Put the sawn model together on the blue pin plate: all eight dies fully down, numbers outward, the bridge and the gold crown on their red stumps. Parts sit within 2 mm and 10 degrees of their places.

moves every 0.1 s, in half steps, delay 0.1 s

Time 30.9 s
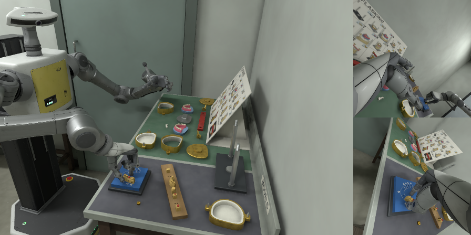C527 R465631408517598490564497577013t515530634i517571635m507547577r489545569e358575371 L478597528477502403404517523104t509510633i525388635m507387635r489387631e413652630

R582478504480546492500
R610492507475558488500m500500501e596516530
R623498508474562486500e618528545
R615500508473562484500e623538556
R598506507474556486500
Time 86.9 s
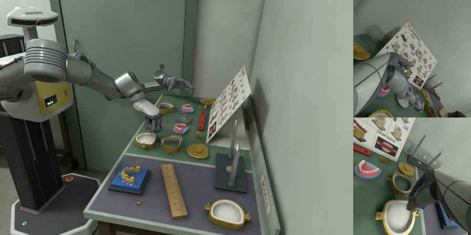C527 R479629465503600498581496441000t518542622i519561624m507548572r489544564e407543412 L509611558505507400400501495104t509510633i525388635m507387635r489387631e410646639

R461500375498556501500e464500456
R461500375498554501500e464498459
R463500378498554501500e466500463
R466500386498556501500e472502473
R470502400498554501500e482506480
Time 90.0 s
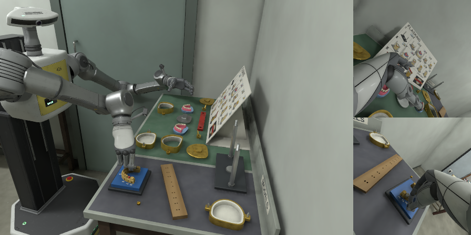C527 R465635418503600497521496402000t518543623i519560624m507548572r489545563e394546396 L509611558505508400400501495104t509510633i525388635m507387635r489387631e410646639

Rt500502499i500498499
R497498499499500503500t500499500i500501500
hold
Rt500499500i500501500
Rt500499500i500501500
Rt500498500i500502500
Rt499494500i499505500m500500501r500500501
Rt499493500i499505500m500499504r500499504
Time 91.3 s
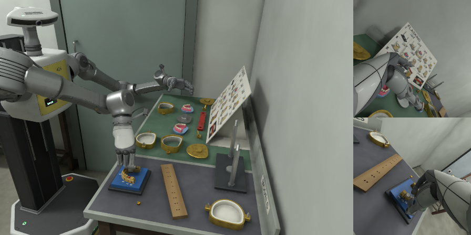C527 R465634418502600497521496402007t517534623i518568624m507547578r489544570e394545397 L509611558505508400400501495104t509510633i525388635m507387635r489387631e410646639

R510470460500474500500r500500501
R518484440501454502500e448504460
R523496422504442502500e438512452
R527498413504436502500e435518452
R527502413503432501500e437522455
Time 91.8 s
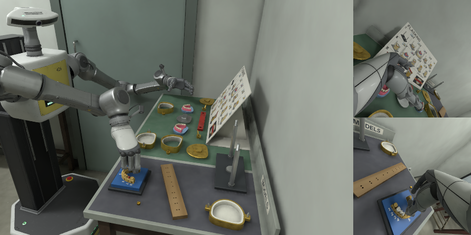C527 R470629404500600499553499415010t517532623i518570624m507547580r489543571e380545387 L509611557505508400400501495104t509510633i525388635m507387635r489387631e410646639

R524508420502436499500
R518528436502454499500
R513546453502472499500
R507548474
R501540490499496498500
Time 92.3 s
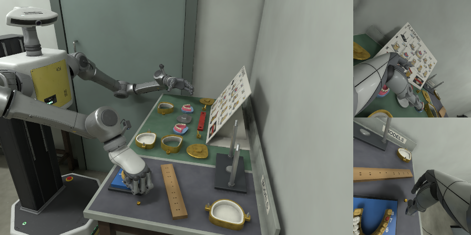C527 R476634388499600500583501444010t517532623i518570624m507547580r489543571e373551381 L509611557505508400400501495104t509510633i525388635m507387635r489387631e410646639

R497524499
hold
hold
hold
hold
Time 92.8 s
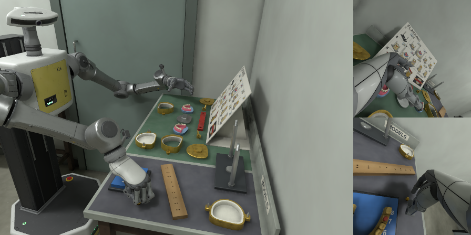C527 R476640387500600500584500446010t517532623i518570624m507547580r489543571e374554380 L509611557505508400400501495104t509510633i525388635m507387635r489387631e410646639

hold
hold
hold
hold
R498498501
hold
hold
R498498501
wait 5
R498508501
R498518501
R497522499
R497518499
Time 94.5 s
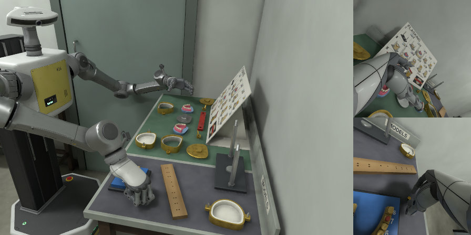C527 R476643387500600500584500446010t517532623i518570624m507547580r489543571e375556380 L509611557505508400400501495104t509510633i525388635m507387635r489387631e410646639

R498512501
R498506501e509504503
R497502499e508498504
R497502499
hold
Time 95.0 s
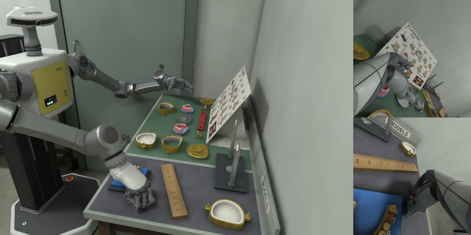C527 R476645387500600500584500446009t517532623i518569623m507547580r489543571e375557380 L509611557505508400400501495104t509510633i525388635m507387635r489387631e410646639

hold
Rt501504500i500497500
Rt501506500i500495500
hold
Rt501505500i500496501
Rt501505500i501496501
Rt501505500i501496501
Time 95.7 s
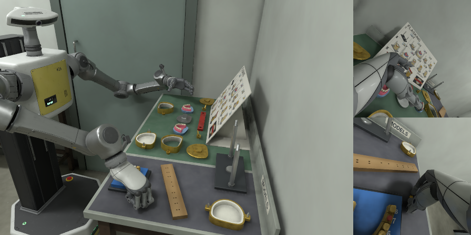C527 R476645387500600500584500446001t518539623i518565624m507547580r489543571e375557380 L509611557505508400400501495104t509510633i525388635m507387635r489387631e410646639

Rt501505500i501495500
Rt500501500i499499500
Rt500503498i500497498m500500499r500500499
Rm500500497r500500497
Rt501504499i501496499
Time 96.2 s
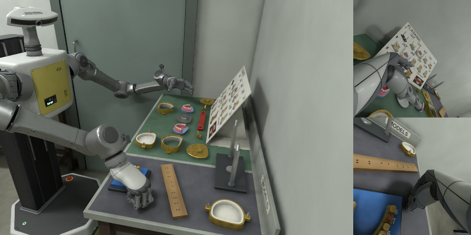C527 R476645387500600500584500446000t518542623i519563624m507547580r489543571e375557380 L509611557505508400400501495104t509510633i525388635m507387635r489387631e410646639

Rm500500497r500500497
Rm500500497r500501497
hold
R497498499
R497482499
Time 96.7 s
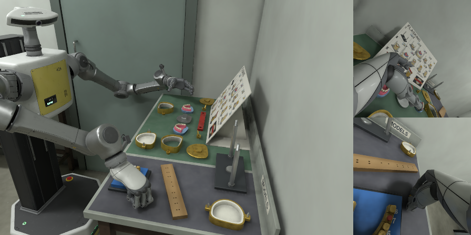C527 R476645387500600500584500446000t518542623i519562624m507547575r489544566e375557380 L509611557505508400400501495104t509510633i525388635m507387635r489387631e410646639

R497460502
R496434508502498499500
R490422514500492500500
R487440520500470500500e474470500
R486470526500446500500e474480498
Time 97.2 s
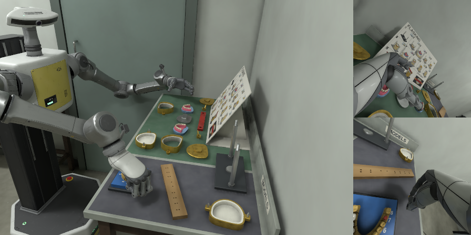C527 R475631389500600500587500450000t518543623i519562624m507547574r489544566e369550380 L509611557505508400400501495104t509510633i525388635m507387635r489387631e410646639

R485488524500434500500
R484494527500430500500
R482496531501430502500
R481498534501432502500
R484498530502436499500
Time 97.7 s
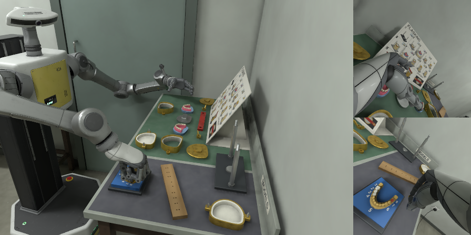C527 R471629397500600500600500509000t518543623i519562624m507547574r489544566e364546380 L509611557505508400400501495104t509510633i525388635m507387635r489387631e410646639

R485500524502438499500
R485502522501438502500
R487502523501440502500
R488508525501456502500
R488512522501478502500
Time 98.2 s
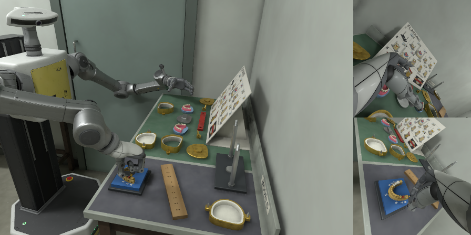C527 R468629403500600500580500560000t518543623i519562624m507547574r489544566e366553378 L509611557505508400400501495104t509510633i525388635m507387635r489387631e410646639

R490510514
hold
R498500501502500499500
hold
hold
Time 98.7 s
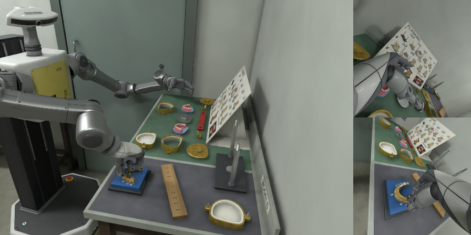C527 R467631406500600500576500564000t518543623i519562624m507547574r489544566e366554378 L509611557505508400400501495104t509510633i525388635m507387635r489387631e410646639

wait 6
R496498498
R495498496
R495500496
R498502497
R499504498
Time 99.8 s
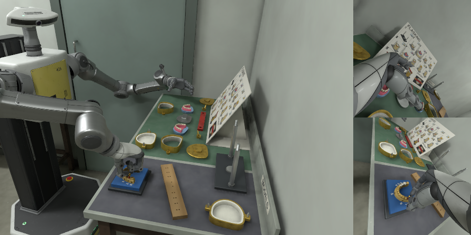C527 R466631405500600500576500564000t518543623i519562624m507547574r489544566e366554377 L509611557505508400400501495104t509510633i525388635m507387635r489387631e410646639

R497504499
R496506501
R498506501e509498503
R498504501
hold
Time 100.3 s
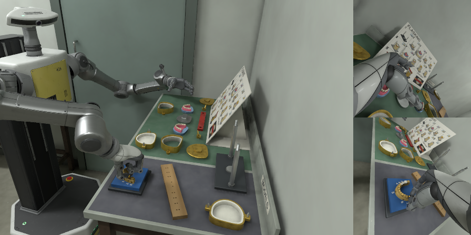C527 R467633405500600501577500564000t518543623i519562624m507547574r489544566e367554378 L509611557505508400400501495104t509510633i525388635m507387635r489387631e410646639

hold
hold
R498498501499500498500t500502499i500498499
Rt500501500i500499500
R498498501497500499500t500499500i500501500
hold
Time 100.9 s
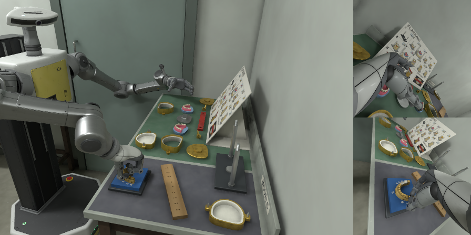C527 R467633405501600500576499564000t518543623i519562624m507547574r489544566e366554377 L509611557505508400400501495104t509510633i525388635m507387635r489387631e410646639

Rt500498500i500502500
Rt499494500i499504500m500500502r500499502
R497496499t499492500i499507500r500499504
Ri499505500m500499504r500499504
Ri499502500m500500502r500500503
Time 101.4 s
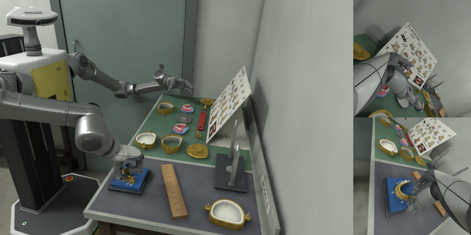C527 R466633405501600499576500564004t517536623i518567624m507547576r489543569e366554378 L509611557505508400400501495104t509510633i525388635m507387635r489387631e410646639

R498494501i500499500m500500502r500500502
R498472501t499496500i499502500m500501502
R496446498499500498500t499493500i499506500
R491432475488500489500t499490499i499509499
R485432448474502479500t498489499i499511499m500500501
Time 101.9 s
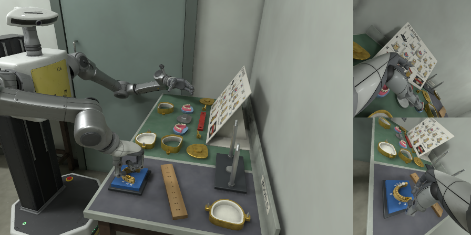C527 R466626404502600498576500564013t516530623i518572624m507547579r489543571e362551377 L509611557505508400400501495104t509510633i525388635m507387635r489387631e410646639

R478440423459504467500t498490500i499509500e428476492
R476448408449504459500
R475454404445502457500
R477458407448502458500t500499500
R483468427459502467500
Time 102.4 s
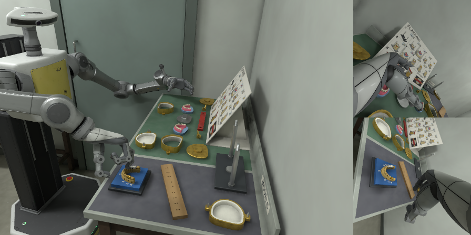C527 R463612382529588462578500562030t514519623i516582624m507547580r489543571e344549375 L509611557505508400400501495104t509510633i525388635m507387635r489387631e410646639

R487480451471502478500
R494490476485500488500
hold
hold
hold
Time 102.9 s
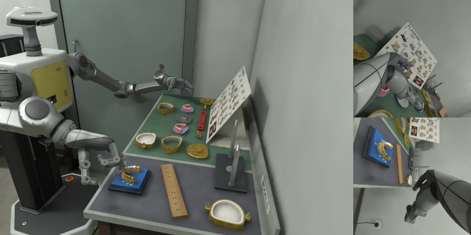C527 R461606370543571444579500562030t514518622i516582624m507547580r489543571e334553373 L509611557505508400400501495104t509510633i525388635m507387635r489387631e410646639

hold
hold
hold
hold
hold
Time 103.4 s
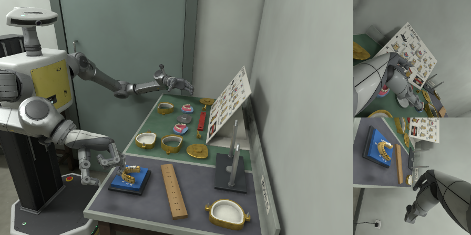C527 R461606370543571444579500562030t514518622i516582624m507547580r489543571e334553373 L509611557505508400400501495104t509510633i525388635m507387635r489387631e410646639

hold
hold
hold
hold
hold
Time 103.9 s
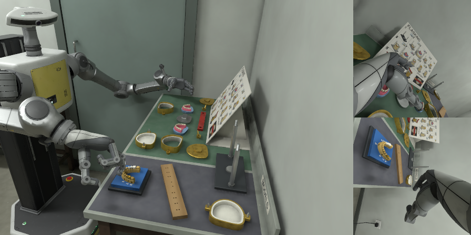C527 R461606370543571444579500562030t514518622i516582624m507547580r489543571e334553373 L509611557505508400400501495104t509510633i525388635m507387635r489387631e410646639

done
